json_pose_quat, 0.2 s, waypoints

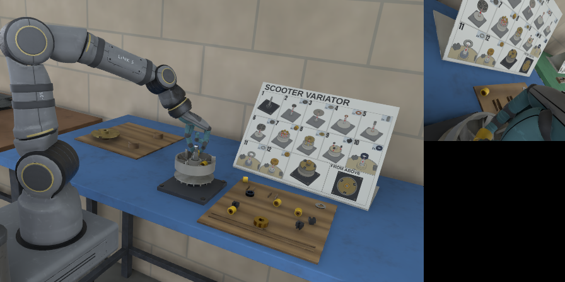R 395 -181 106, 0 -1 -100, 52 -85 1, 3, tips 13 28 104, 13 50 105, 6 37 53. Base. Camera -437 -614 456, 86 40 -32, 45 -89 9
{"arm": {"position": [0.395, -0.181, 0.106], "rotation": [0.003, 0.963, 0.270, 0.001], "gripper": 0.003, "thumb": [0.013, 0.028, 0.104], "index": [0.013, 0.050, 0.105], "middle": [0.006, 0.037, 0.053]}, "base": [0.000, 0.000, 0.000]}

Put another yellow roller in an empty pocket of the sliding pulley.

{"arm": {"position": [0.395, -0.179, 0.102], "rotation": [0.002, 0.963, 0.269, -0.001], "gripper": 0.000, "thumb": [0.014, 0.038, 0.101], "index": [0.014, 0.041, 0.102]}, "base": [0.000, -0.001, 0.001]}
